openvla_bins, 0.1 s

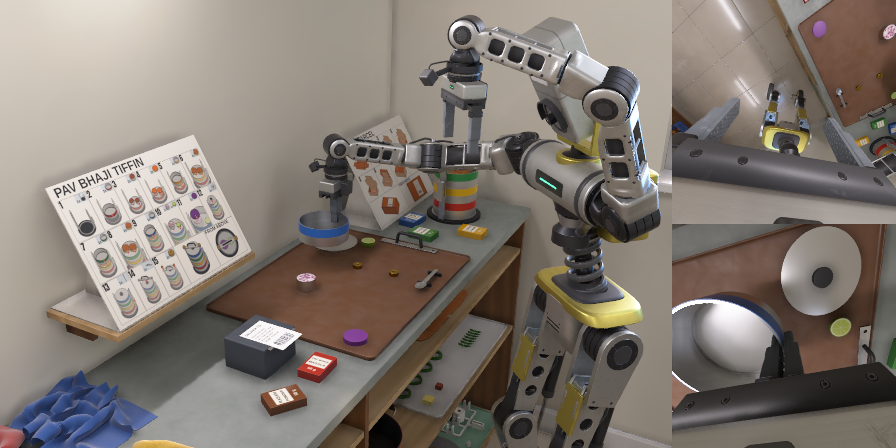R 0 -19 2135, 0 92 38, 50 -33 80, 3. L 248 -170 1505, 0 92 38, -26 -37 89, 110. Base. Camera 928, 0 -92 -38

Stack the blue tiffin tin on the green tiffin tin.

138 115 135 128 118 124 0 128 128 128 128 128 128 255 128 128 128
